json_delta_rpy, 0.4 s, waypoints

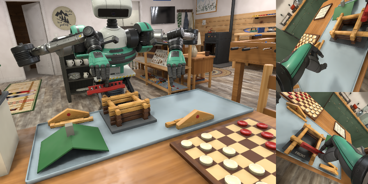R 499 -171 143, 0 0 -100, 100 -1 0, 0, tips 15 36 124, 16 54 125, 6 45 63, -10 41 57, -22 41 52. L 573 105 121, 0 -1 -100, -82 57 0, 13, tips 15 -27 125, 16 -66 126, 6 -43 74, -10 -40 66, -21 -39 60. Base. Camera 1216 -326 340, -88 36 -32, 40 91 -6

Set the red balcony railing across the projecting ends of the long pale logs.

{"right": {"position": {"x": -18.6, "y": 48.6, "z": -23.8}, "rotation": {"roll": 0.0, "pitch": 0.5, "yaw": 0.4}, "thumb": {"thumb_x": 1.1, "thumb_y": 8.5, "thumb_z": -2.8}, "index": {"index_x": 1.2, "index_y": -8.0, "index_z": -2.7}, "middle": {"middle_x": 0.0, "middle_y": 0.3, "middle_z": -0.8}, "ring": {"ring_x": 0.0, "ring_y": 1.1, "ring_z": -0.6}, "little": {"little_x": 0.3, "little_y": 0.3, "little_z": -0.3}}, "left": {"position": {"x": -0.1, "y": 0.0, "z": 0.2}, "grip": 0.14, "thumb": {"thumb_x": 0.1, "thumb_y": -0.1, "thumb_z": 0.0}, "index": {"index_x": -0.2, "index_y": -0.3, "index_z": 0.4}, "middle": {"middle_x": -0.1, "middle_y": -0.1, "middle_z": 0.2}, "ring": {"ring_x": -0.1, "ring_y": 0.2, "ring_z": -0.2}, "little": {"little_x": -0.3, "little_y": 0.0, "little_z": -0.7}}, "base": {"forward": 0.1, "left": -0.1, "turn_left": 0.0}}
